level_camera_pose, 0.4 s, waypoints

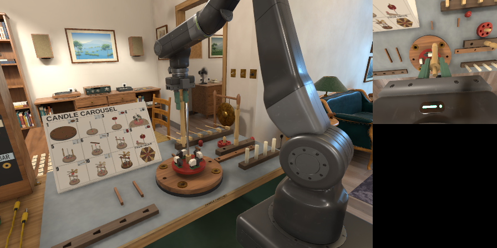R -26 179 803, 1 100 0, 85 -1 53, 23. Base. Camera 1319, -1 31 95, 100 4 0
R493545451501600500585499553023 B500500500

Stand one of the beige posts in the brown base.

R476543427500600500585500553000
